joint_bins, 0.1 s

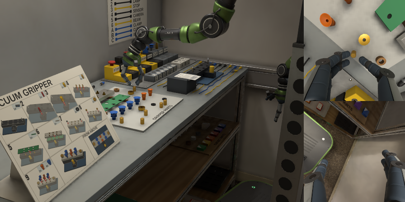R joints 14 -34 74 14 -48 16, 147 -236 720, 44 -24 -87, 64 -60 49, 126, tips 0 -75 146, 12 74 147, -12 74 147. L joints 16 17 67 -28 -57 -130, 578 401 917, -3 -5 -100, 55 83 -6, 21, tips 0 19 145, 12 -18 147, -12 -18 146. Torso joints 823. Base. Camera -642 1526 1440, 65 -67 -35, -71 -70 1

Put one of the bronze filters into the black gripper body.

128 128 128 128 128 128 255 128 128 128 128 128 128 128 128 128 128 128 126 127 129 129 41 128 128 128 128 128 128 128 128 128 128 128 128 128
